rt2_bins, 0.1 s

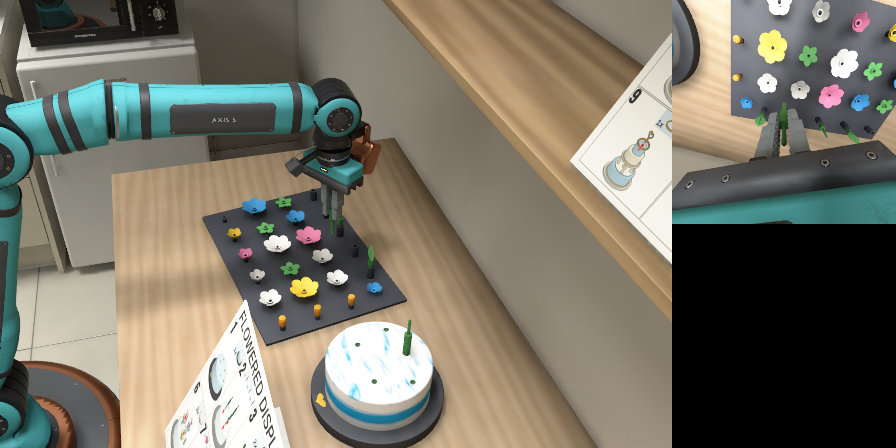R 758 141 174, 0 1 -100, -71 71 0, 12. Camera 670 -948 982, 7 79 -61, 100 -8 1

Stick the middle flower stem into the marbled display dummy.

0 129 110 129 128 128 127 233
